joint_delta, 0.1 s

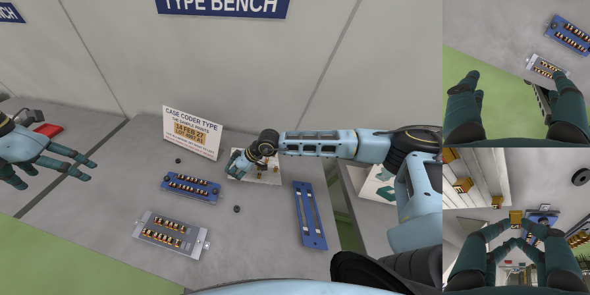R joints 88 54 -109 112 -94 43 78, 464 -111 96, 18 45 -87, -93 37 -1, 10, tips 19 -14 130, 19 13 131, -19 5 130, -19 -5 130. L joints 122 80 -100 117 -75 106 -51, 382 340 317, 0 0 -100, 0 -100 0, 112, tips 19 66 131, 19 -66 131, -19 -66 131, -19 66 131. Torso joints 781. Base. Camera 131 -13 620, 66 -11 -74, -17 -99 0

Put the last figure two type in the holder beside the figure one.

R508443478583364501712490t500514494i500478489m500481489r500519489 L500501500500499499500500 B500500500
